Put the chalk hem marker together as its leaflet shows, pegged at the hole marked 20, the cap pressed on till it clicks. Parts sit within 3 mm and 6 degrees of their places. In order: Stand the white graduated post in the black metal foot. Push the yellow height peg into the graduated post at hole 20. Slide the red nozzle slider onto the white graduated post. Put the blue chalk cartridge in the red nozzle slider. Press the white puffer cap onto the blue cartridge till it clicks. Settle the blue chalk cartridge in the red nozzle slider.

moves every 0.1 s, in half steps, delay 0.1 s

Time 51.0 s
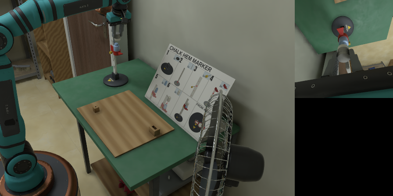C535 R462635578484596523417500444027

hold
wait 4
R500498497
hold
hold
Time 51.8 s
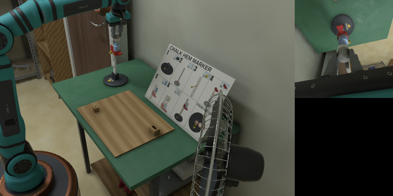C535 R462635579484596523417500444027

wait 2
R497502498
R496506499
R494508501501498498500
R494510501
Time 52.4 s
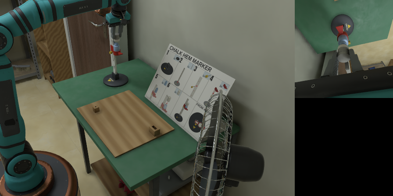C535 R462637579484596523418500443027

R496510499
R496510499
R497510500
R497510500
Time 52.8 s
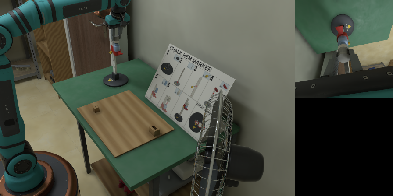C535 R461639579484596524418501443027

R498510499
R498510499
R498510499
R498512499
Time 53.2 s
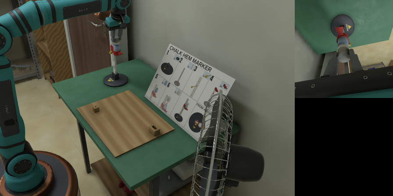C535 R461641579484596524418501443027

R498512499
R497510500
R497510500
R497512500
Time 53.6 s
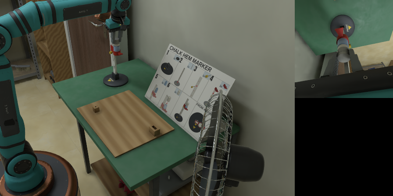C535 R461643580484596524418501443027

hold
hold
R498498499
hold
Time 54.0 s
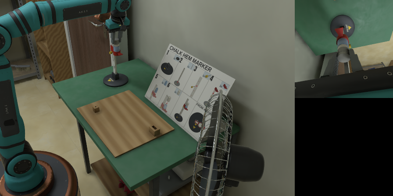C535 R461643579484596524418501443027

hold
hold
R498498499
hold
hold
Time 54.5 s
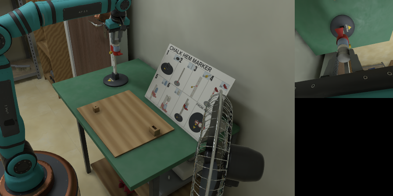C535 R461643579484596524418501443027

hold
R498498499500500500515
hold
hold
hold
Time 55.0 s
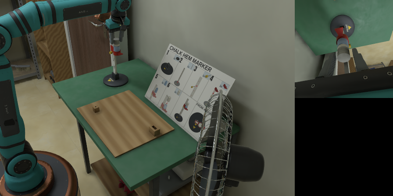C535 R461643579484596524418500443042

hold
R505506489
R517522473
R524530463
R527526460500500500478
R517516473
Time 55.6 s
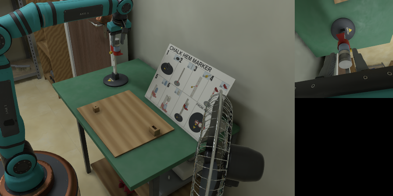C535 R464647575484596524418500443042

R504506491
R495500504
R490498510
R491498509
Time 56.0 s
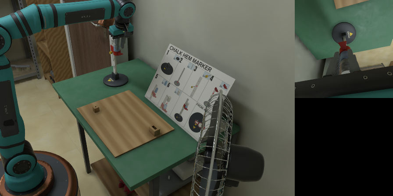C535 R465648574484596524418500443020

R491498509
R491498509
R491498509
R493498507
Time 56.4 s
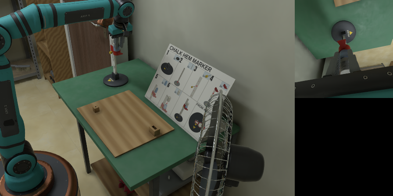C535 R464649575484596524418500443020

hold
R498498499
R501498496
R502498494
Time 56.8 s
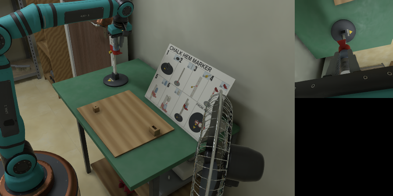C535 R464649576484596524418500443020

R503498492
hold
R502498494
hold
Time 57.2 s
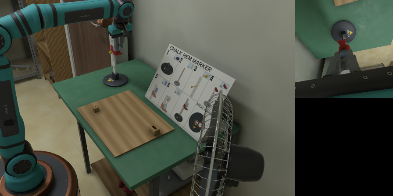C535 R464649575484596524418500443020

R502496494
R503492490
R507486483500500500512
R507470473
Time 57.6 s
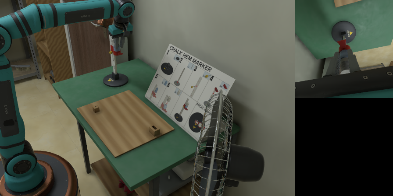C535 R465648574484596524418500443020

R505452462500500500520
R496436455
R488426452498500499511
R484428454
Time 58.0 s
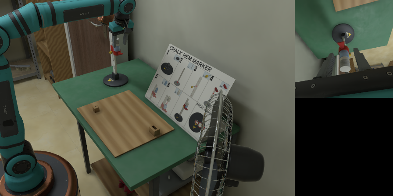C535 R466640567484596524418500443059

R485436459500500500504
R488454472
R492466480
R494480488
